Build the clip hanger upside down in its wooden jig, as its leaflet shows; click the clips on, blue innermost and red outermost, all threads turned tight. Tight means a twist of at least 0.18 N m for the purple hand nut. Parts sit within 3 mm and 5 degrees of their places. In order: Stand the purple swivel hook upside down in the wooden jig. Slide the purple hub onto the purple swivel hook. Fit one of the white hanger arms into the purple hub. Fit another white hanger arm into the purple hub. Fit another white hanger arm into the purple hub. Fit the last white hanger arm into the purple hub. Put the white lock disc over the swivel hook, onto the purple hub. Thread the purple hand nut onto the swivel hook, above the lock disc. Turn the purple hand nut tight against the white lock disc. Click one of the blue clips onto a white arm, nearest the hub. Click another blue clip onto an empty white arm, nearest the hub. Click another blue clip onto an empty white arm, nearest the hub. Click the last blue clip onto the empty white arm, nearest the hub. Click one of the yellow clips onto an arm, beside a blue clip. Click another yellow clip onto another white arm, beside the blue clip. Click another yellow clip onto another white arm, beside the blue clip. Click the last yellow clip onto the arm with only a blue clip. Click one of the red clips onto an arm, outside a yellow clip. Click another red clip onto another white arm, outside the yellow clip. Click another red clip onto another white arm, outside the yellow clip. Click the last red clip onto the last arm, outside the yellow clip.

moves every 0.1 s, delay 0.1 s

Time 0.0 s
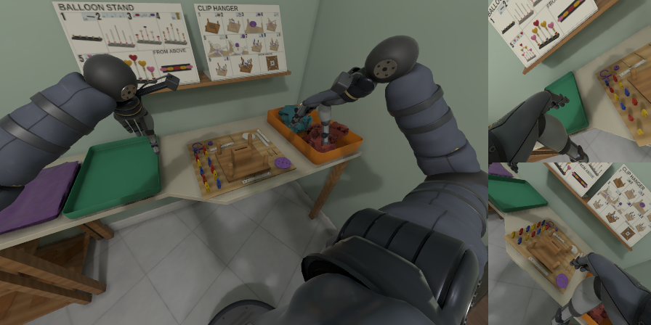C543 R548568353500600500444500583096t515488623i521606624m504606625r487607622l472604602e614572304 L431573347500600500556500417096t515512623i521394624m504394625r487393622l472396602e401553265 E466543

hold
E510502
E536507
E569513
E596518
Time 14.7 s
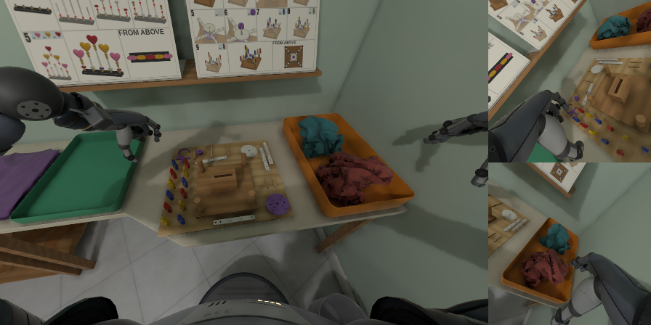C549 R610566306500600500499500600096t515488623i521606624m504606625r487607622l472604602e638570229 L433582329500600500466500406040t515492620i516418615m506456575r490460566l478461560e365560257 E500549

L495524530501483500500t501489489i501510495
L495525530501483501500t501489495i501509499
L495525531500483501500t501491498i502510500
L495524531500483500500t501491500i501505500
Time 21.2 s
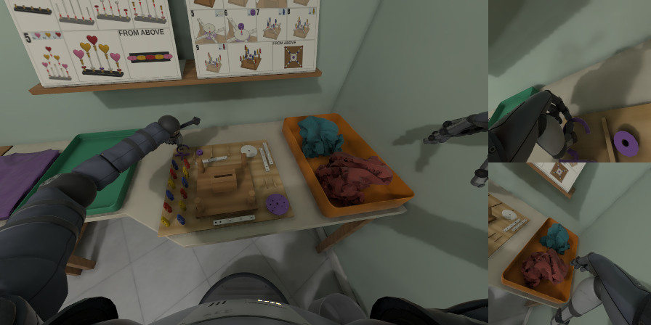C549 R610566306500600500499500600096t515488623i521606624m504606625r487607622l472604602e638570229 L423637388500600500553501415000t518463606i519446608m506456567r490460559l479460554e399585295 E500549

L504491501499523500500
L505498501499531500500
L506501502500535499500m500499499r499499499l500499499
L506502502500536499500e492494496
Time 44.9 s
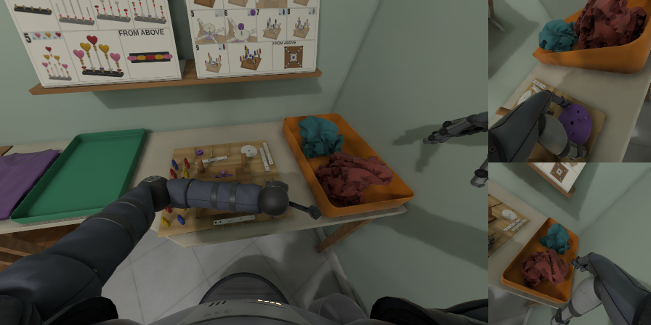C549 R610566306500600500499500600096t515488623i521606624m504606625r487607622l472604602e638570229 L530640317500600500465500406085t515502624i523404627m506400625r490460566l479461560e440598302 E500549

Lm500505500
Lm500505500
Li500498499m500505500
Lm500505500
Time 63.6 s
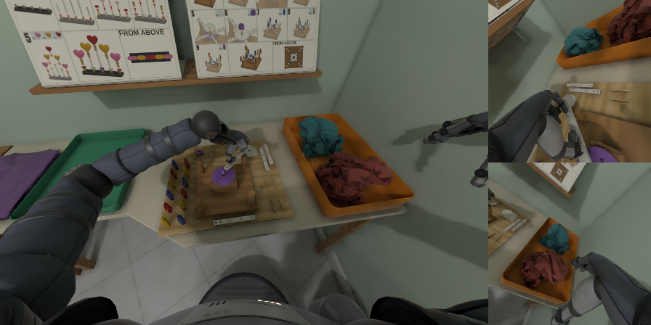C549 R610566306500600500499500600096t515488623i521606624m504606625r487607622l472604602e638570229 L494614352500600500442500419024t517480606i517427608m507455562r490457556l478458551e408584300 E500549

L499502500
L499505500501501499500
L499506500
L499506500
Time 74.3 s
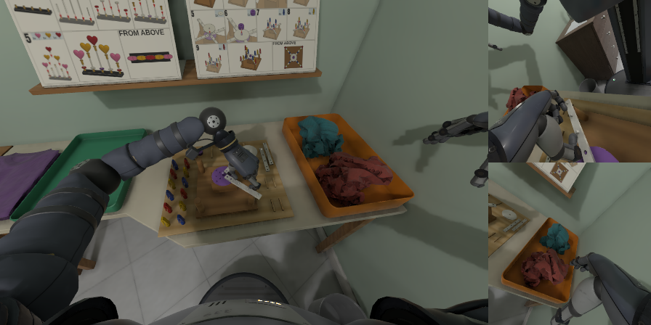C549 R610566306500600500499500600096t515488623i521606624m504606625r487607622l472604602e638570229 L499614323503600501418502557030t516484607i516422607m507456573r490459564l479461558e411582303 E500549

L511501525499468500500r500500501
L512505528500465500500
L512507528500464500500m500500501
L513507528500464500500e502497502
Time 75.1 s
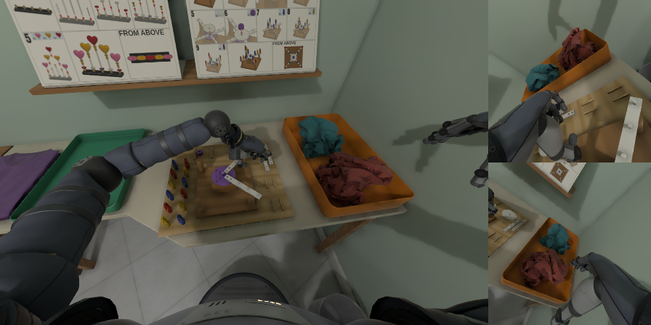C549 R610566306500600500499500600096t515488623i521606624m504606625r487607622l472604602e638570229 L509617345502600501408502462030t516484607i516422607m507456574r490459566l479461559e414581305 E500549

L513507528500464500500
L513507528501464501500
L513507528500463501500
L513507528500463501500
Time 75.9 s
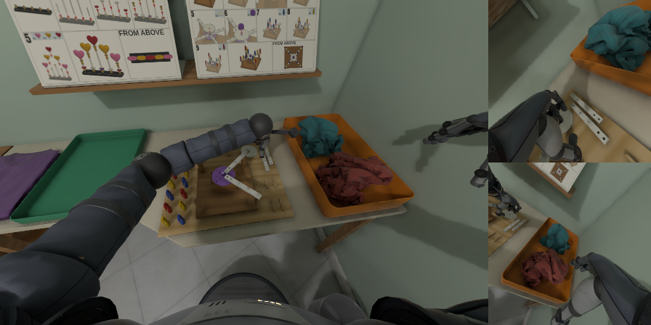C549 R610566306500600500499500600096t515488623i521606624m504606625r487607622l472604602e638570229 L520623370500600500491500400030t516484607i516422607m507456574r490459566l479461559e444583310 E500549

L504527510501487501500e521491500
L499524503e506501498
L498512500e500504498
L500503499e499501499
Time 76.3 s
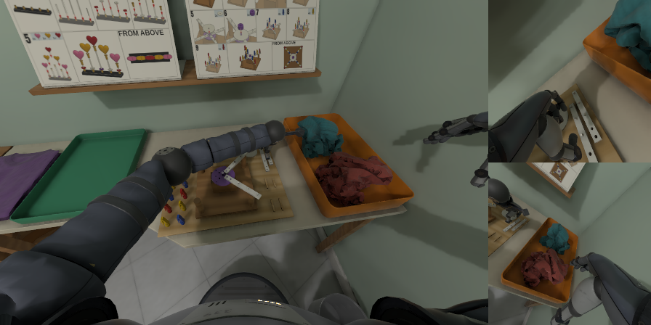C549 R609566306500600500499500600096t515488623i521606624m504606625r487607622l472604602e637570229 L522633376500600500516500401030t516484607i516422607m507456574r490459566l479461559e455580310 E500549

hold
hold
L500508499
L500517499500500499500
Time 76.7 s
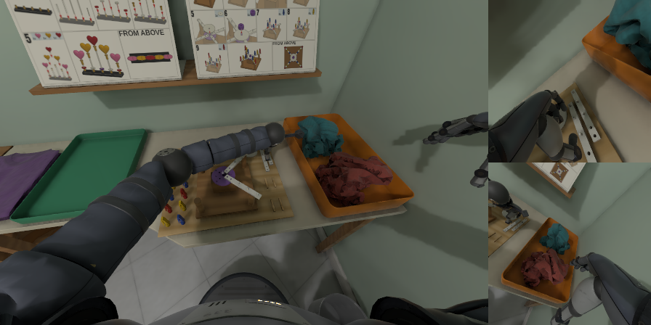C549 R610566306500600500499500600096t515488623i521606624m504606625r487607622l472604602e638570229 L522634376500600500515500401030t516484607i516422607m507456574r490459566l479461560e455580310 E500549

L500521499
L500519499
L500511500
hold
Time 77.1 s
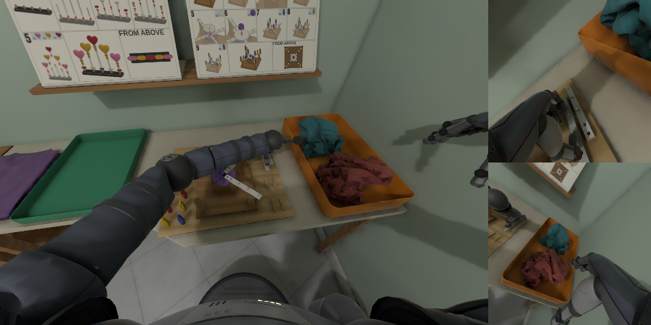C549 R610566306500600500499500600096t515488623i521606624m504606625r487607622l472604602e638570229 L522642375500600500515500401030t516484607i516422607m507456574r490459566l479461560e456584309 E500549

hold
hold
Lt501495499i501505500
hold
Li501505500
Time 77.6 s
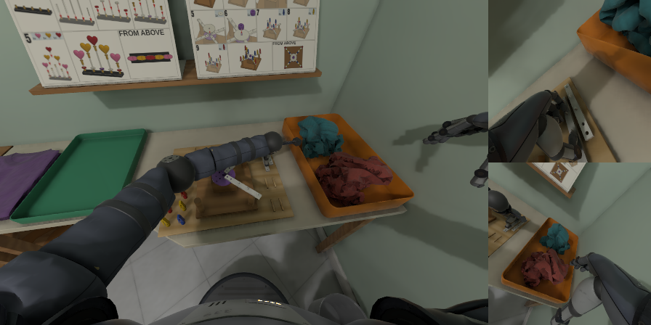C549 R610566306500600500499500600096t515488623i521606624m504606625r487607622l472604602e638570229 L522643375500600500515500401026t516482606i516424607m507456574r490459566l479461560e457584308 E500549

Lt500501500i500501500
Lt500498500i500502499m500500499r500500499l500500499
Lt500495499i501505498m500500497r500500497l501500497
L500497500t500494499
L500492500i501506499m500500497r500500497l501499497
L500485500t500494499m500500497r500500497l501500498
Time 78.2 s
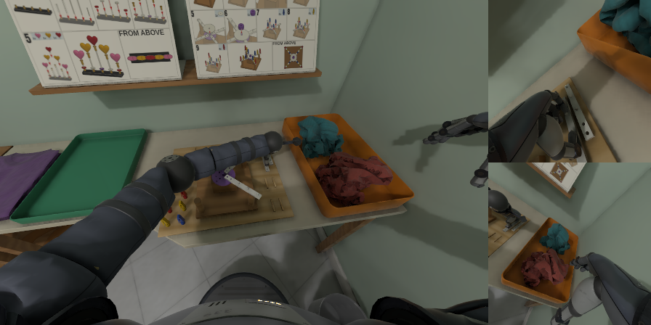C549 R610566306500600500499500600096t515488623i521606624m504606625r487607622l472604602e638570229 L522642375500600500515500401024t516480606i517426607m507456572r490459563l479461557e457584308 E500549

L500480499m500500497l500500498
L500471500m500500497r500500497l500500498e496479508
L500459500t501496499i500504499m500500497l500500498e494469510
L496450498500498500500m500500497r500499497l500499498e490468509
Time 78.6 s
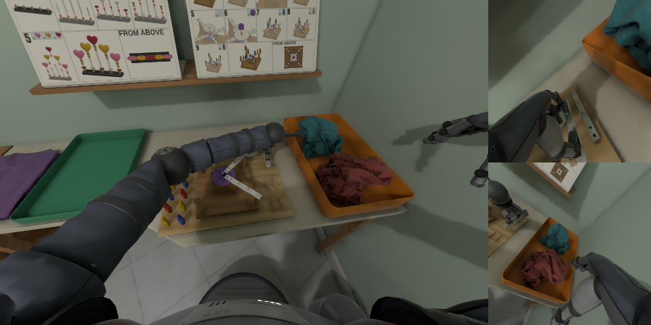C549 R610566306500600500499500600096t515488623i521606624m504606625r487607622l472604602e638570229 L522631375500600500515500401024t516480607i517426607m507456568r490460560l479460554e455579310 E500549

L489449495500496500500t501497499i500503499m500500497e486465509
L478457490500492500500t500497499l500499499e479471507
L464471484499487500500t500496499i501504499r499499500e470483504
L455485479499483500500t500495499m500499499r499499499e464493501
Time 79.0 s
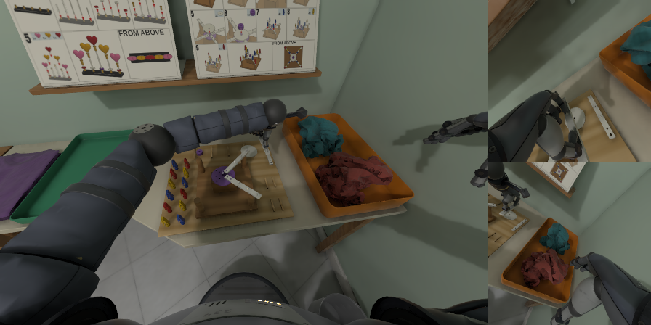C549 R610566306500600500499500600096t515488623i521606624m504606625r487607622l472604602e637570229 L515612372501600501524501403024t517480607i516426607m507456565r490459558l478459552e448566314 E500549

L450495477499481500500i501505499l500499499
L450499477499481501500t500494498i500506498m500499499r500499499
L450501477499481501500r500499499e466503495
L450501476499481501500t500493498i501507498m500500499e464492494
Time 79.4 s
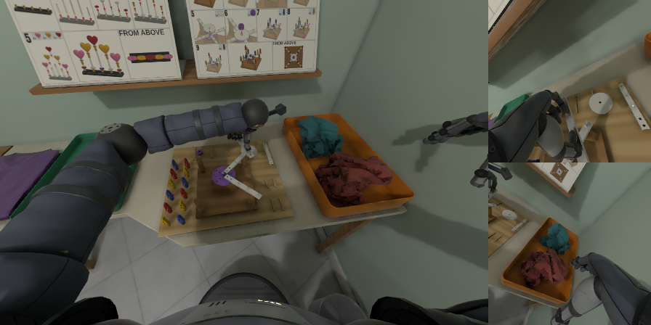C549 R610566306500600500499500600096t515488623i521606624m504606625r487607622l472604602e638570229 L495609362500600501550501413024t517480606i516426607m507455564r490458557l478458551e432565313 E500549

L449501477499480500500e464480493
L449501477499480500500e464474491
Re500501500 L450501477499481500500e466471489
L459506480499484501500e475475490
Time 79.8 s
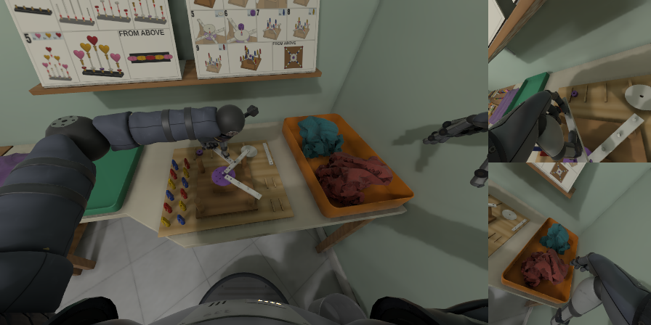C549 R610566306500600500499500600096t515488623i521606624m504606625r487607622l472604602e638570229 L476609353501600501570500429024t517480606i517426607m507455563r490457556l478458551e416558310 E500549

L474515488499490501500e487486494
L488517494499495500500e494495497
L496509498t500494499i500506499
L499502500t500495499
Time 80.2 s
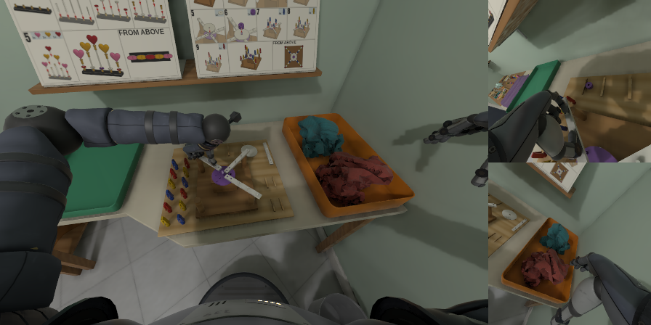C549 R610565306500600500499500600096t515488623i521606624m504606625r487607622l472604602e638569229 L463613347500600501581500441024t517480606i517426608m507455563r490457556l478458551e409550307 E500549

Lt500497499i500503499m500500501
Lm500501502r500501501l501501501
L500501500500500501500m500501503r500501502l501501502
L500504500
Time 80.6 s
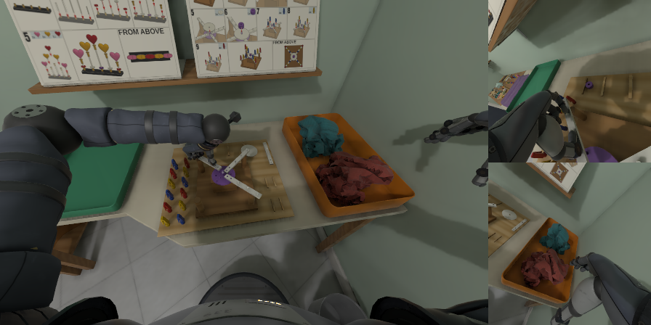C549 R610565306500600500499500600096t515488623i521606624m504606625r487607622l472604602e638569229 L463613347500600500581500441024t517480606i516426608m507456564r490458557l478459552e409550307 E500549

L500506500500500501500e505497502
L500506500500500501500e505495502
L500504500e503493501
L500505500e503497501
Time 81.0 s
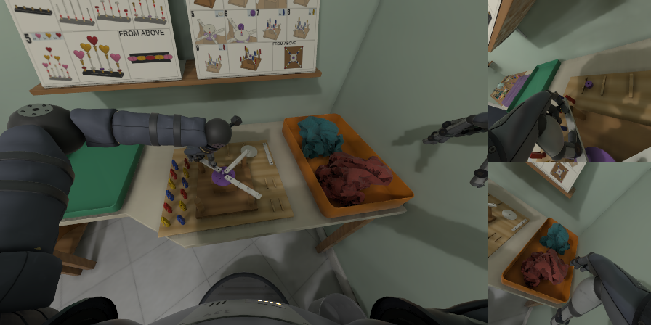C549 R610566306500600500499500600096t515488623i521606624m504606625r487607622l472604602e638570229 L463617347499600500581501441024t517480606i516426608m507456566r490458558l479459553e410550307 E500549

L500504500e503500501
L500505500
L500504500
L500504500
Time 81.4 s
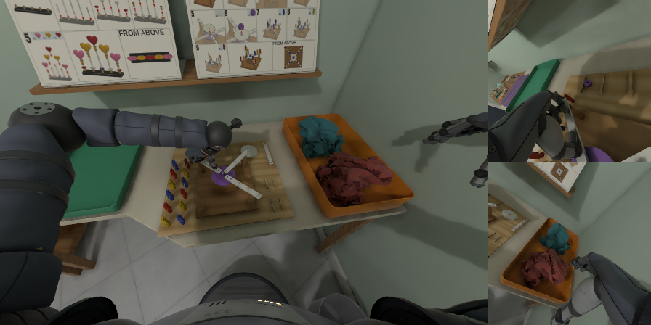C549 R610566306500600500499500600096t515488623i521606624m504606625r487607622l472604602e638570229 L463619347499600500581501441024t517480606i516426608m507456566r490458558l479459553e411550308 E500549

hold
Li500504499m500500501r500500501l500500501
hold
Lt500496499
Lt500495499i501506499m500500499r500500499l500500499
Re499505505 Lm500499498r500499498l500500498
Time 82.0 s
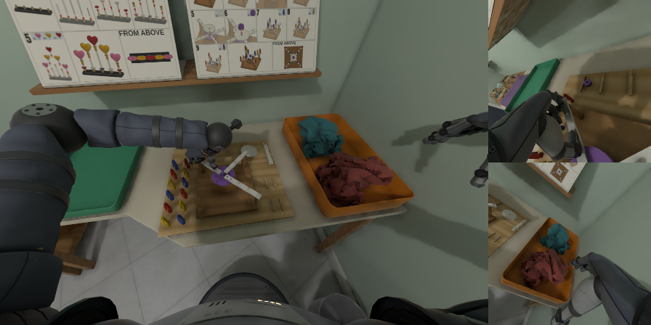C549 R610566306500600500499500600096t515488623i521606624m504606625r487607622l472604602e638570229 L463619347499600500581501441024t516480606i516426607m507456567r490458559l478459554e411550308 E500549

Re499510508 Lt500494499i501507499m500500497l500499498
Re498509511 Lt501493499i501507498m500499498r500499498
Re498510511 Lm500500498
Re498510511 Lt501494499l501500499
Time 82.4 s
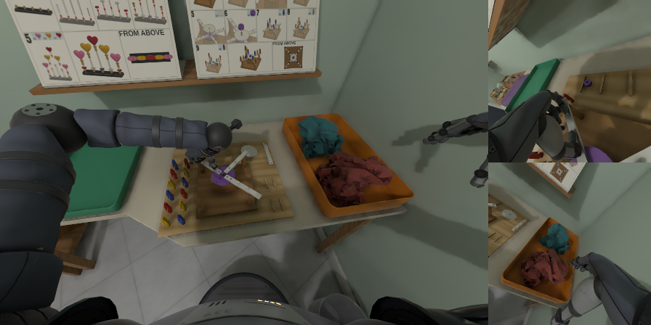C549 R610566306500600500499500600096t515488623i521606624m504606625r487607622l472604602e637573232 L463619347499600500581501441024t516480606i516426608m507455564r490457557l478458552e411550308 E500549

Re497511513 Lm500500499r500500499
Re497511513 Lt500493498
Re496512515
Re495513517
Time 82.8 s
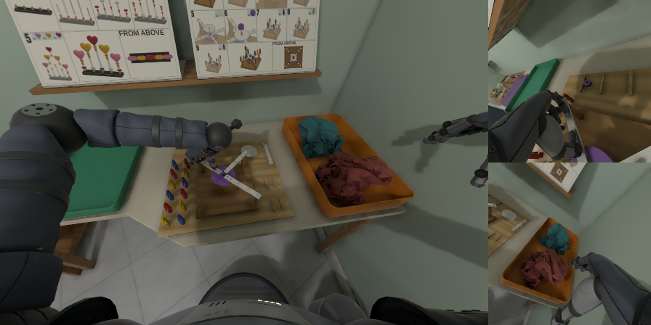C549 R610566306500600500499500600096t515488623i521606624m504606625r487607622l472604602e636578237 L463619347499600500581501441024t517480606i516426607m507455563r490457556l478458551e411550308 E500549

Re494513518
Re494511517
hold
hold
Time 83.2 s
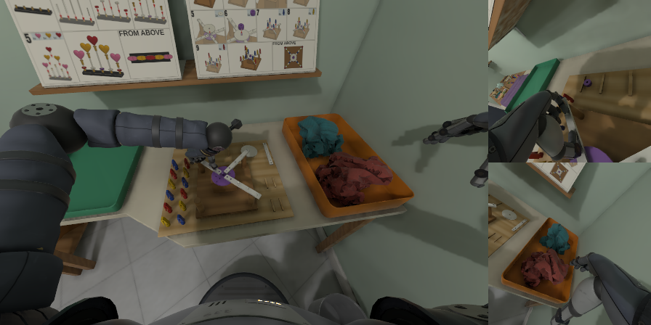C549 R609566306500600500499500600096t515488623i521606624m504606625r487607622l472604602e633583245 L463619347499600500581501441024t516480606i516426607m507455563r490457556l478458551e411550308 E500549

hold
Lt500496499i500504499
Lt500499500i500501500
Lt500502500i500499500
Lt499503500i500497500
Lt499504500i500496500
hold
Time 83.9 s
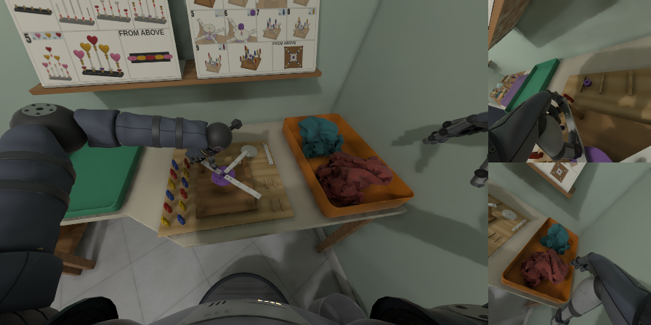C549 R610566306500600500499500600096t515488623i521606624m504606625r487607622l472604602e633583245 L463619347499600500581501441027t516482606i516425607m507455563r490457556l478458551e411550308 E500549

Lt500502500m500500502r500501501l500501501
hold
hold
hold
L500496500
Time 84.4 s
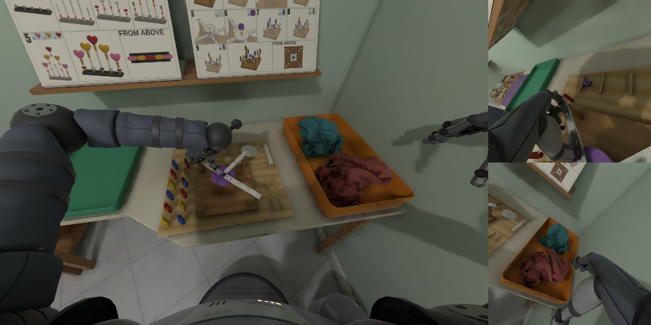C549 R610566306500600500499500600096t515488623i521606624m504606625r487607622l472604602e633583245 L463619347499600500581501441030t516484607i516422607m507455564r490458557l478459552e411550308 E500549

L500488500t501501500
L500479500m500501503r500500502l500500502
L500470499m500501505r500503503l501501505e500476497
L500467499m500500506r500501506e502468496
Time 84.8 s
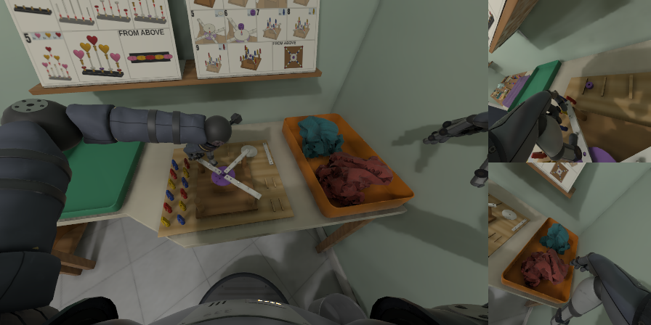C549 R610566306500600500499500600096t515488623i521606624m504606625r487607622l472604602e633583245 L463613347499600500581501441030t516484607i516422607m507456566r490458558l478459553e410548307 E500549

L500471500m500500506r500500504l500500502e503472496
L500480500r500500503l500500502e503481497
L500490500t499500500m500501503r500500502
Lr500500502
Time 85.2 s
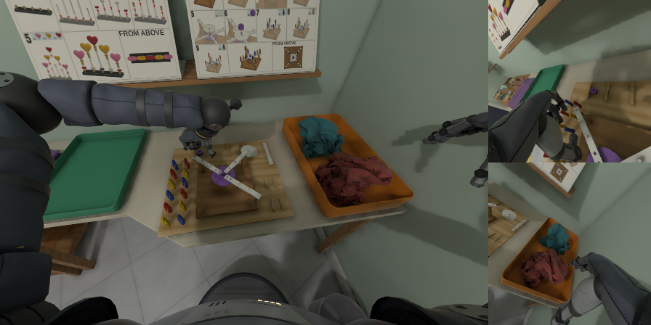C549 R610566306500600500499500600096t515488623i521606624m504606625r487607622l472604602e633584245 L463602347499600501581502441030t516484607i516422607m507456573r490460563l478460557e411536306 E500549

Lr500500502l500500502
hold
L500501500
R500501500e498502501 Ll501501501e501498501
Re496503501 Le501495501
Re494502499 Le501494502
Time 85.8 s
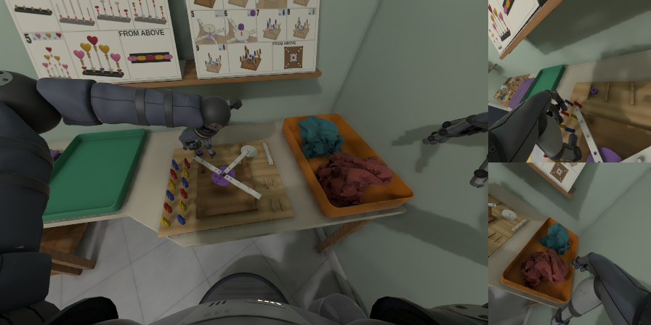C549 R610566306500600500499500600096t515488623i521606624m504606625r487607622l472604602e633584245 L463602347499600500581501441030t516484607i516422607m507457574r490460566l478460559e411536306 E500549

Re493501498 Le501493503
Re492501497 Le502492503
Re491500496 Le502492503
Re491499495 Le502491503
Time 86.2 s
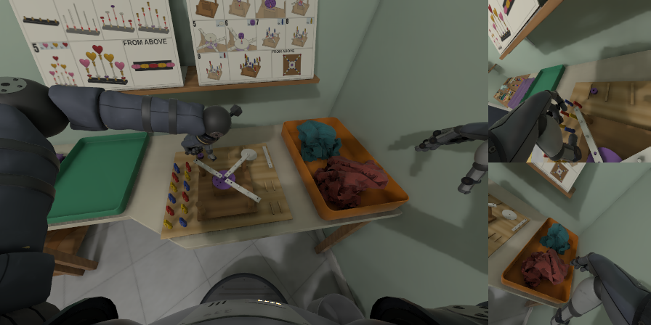C549 R610573306500600500499500600096t515488623i521606624m504606625r487607622l472604602e630591244 L463609347499600500581501441030t516484607i516422607m507457574r490460566l479461560e411539307 E500549

Re491499495 Le502492503
R500499500e493498495 Le502493502
Re495498496 L500499500e501494502
hold
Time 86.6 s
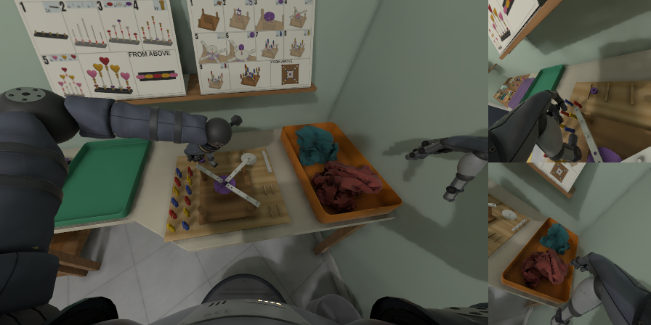C549 R610581306500600500499500600096t515488623i521606624m504606625r487607622l472604602e626598242 L463617347499600500581501441030t516484607i516422607m507457574r490460566l479461560e412543308 E500549

hold
hold
hold
hold
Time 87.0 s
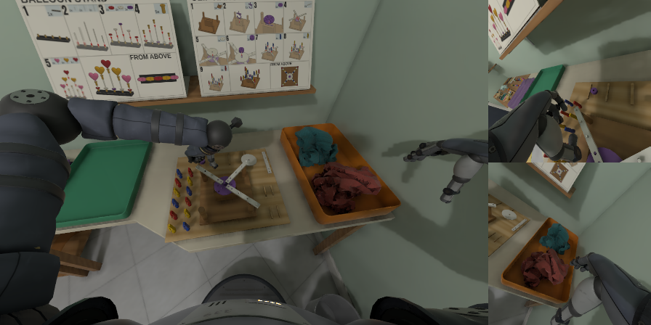C549 R610582306500600500499500600096t515488623i521606624m504606625r487607622l472604602e626599242 L463618347499600500581501441030t516484607i516422607m507457574r490460566l479461560e412544308 E500549

hold
Ri499500500m500491500r500498500
Ri497500500m500470494r500475500l501490505
Ri495500500m501448474r501445484l504460505
Ri495500500m502450454r502442458l507438483
Rm502471458r502464447l506449456
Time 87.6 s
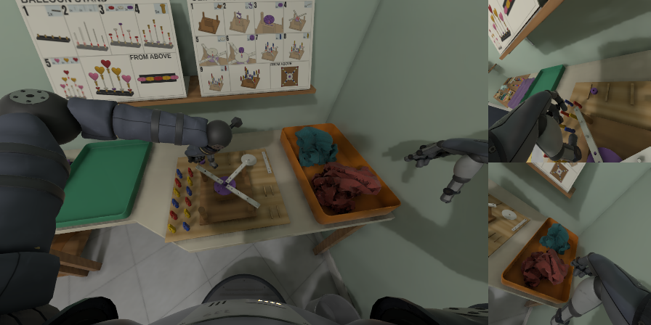C549 R610582306500600500499500600086t515488623i518605624m504572617r488577620l473589609e626599242 L463618347499600500581501441030t516484607i516422607m507457574r490460566l479461560e412544308 E500549

Rr501489464l503477457
Rr501499486l500499477
Rm500500498r501500496l500501494
Rl501500498
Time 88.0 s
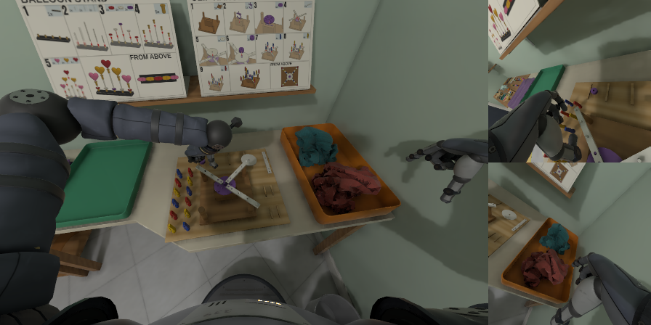C549 R610582306500600500499500600071t515488623i515605624m506543575r490540568l479538564e626599242 L463618347499600500581501441030t516484607i516422607m507457574r490460566l479461560e412544308 E500549

Rl501500498
R495503504t500508502i500486502l500500497e501497495 L493500497500504500500
R487509512500499500500t500512501i500483498e506490488 L480499493500510500500
R477516521t500512501i500485496l500500499e512481486 L466498488500517500500
R468522528500499500500t500510498i500488485e511481496 L454497483500524500500
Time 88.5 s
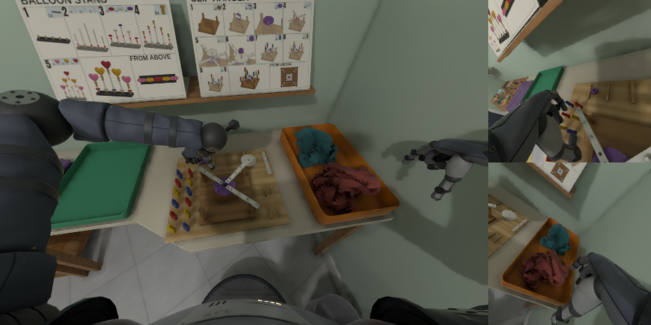C549 R607584309500600500499500600058t515495625i515592625m506544575r491541566l479539560e626598239 L459618346498600500577501436030t516484607i516422607m507457574r490460566l479461560e407543305 E500549

R464525532500498500500t500509493i501490485e508484508 L449497481500527500500
R464526534501498500500t500512486i500497493 L448497481500528499500
R465526535501498500500t500511486i500499498 L449497480499528499500
R465526534501498501500t500510498i501493497m500500499r500500499l500500499e493504533 L450497480500528500500
